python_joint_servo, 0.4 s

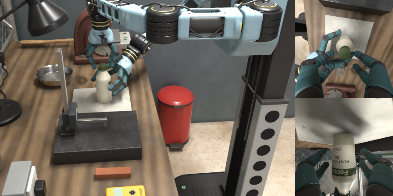R joints 21 35 -53 110 -162 37 114, 514 -17 74, 66 56 -51, -64 76 0, 78, tips 19 -47 131, 19 47 131, -19 47 131, -19 -47 131. L joints 89 3 -92 64 90 -87 -111, 519 -34 163, 0 -1 -100, 99 12 0, 47, tips 19 32 131, 19 -32 131, -19 -30 131, -19 31 131. Torso joints 775. Camera 505 1110 724, -11 -84 -53, -99 12 2
right.servo_j([0.371, 0.611, -0.917, 1.919, -2.835, 0.640, 1.982])
right.gripper.move(0.078)
right.move_thumb(0.019, -0.047, 0.131)
right.move_index(0.019, 0.047, 0.131)
right.move_middle(-0.019, 0.047, 0.131)
right.move_ring(-0.019, -0.047, 0.131)
left.servo_j([1.551, 0.050, -1.605, 1.123, 1.568, -1.523, -1.946])
left.gripper.move(0.047)
left.move_thumb(0.019, 0.032, 0.131)
left.move_index(0.019, -0.032, 0.131)
left.move_middle(-0.019, -0.030, 0.131)
left.move_ring(-0.019, 0.031, 0.131)
torso.move(0.775)

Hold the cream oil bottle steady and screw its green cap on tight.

right.servo_j([0.307, 0.718, -0.883, 2.064, -2.845, 0.664, 2.022])
right.move_thumb(0.019, -0.047, 0.132)
left.servo_j([1.636, 0.108, -1.583, 1.203, 1.632, -1.581, -1.923])
left.move_thumb(0.019, 0.031, 0.132)
left.move_index(0.019, -0.031, 0.131)
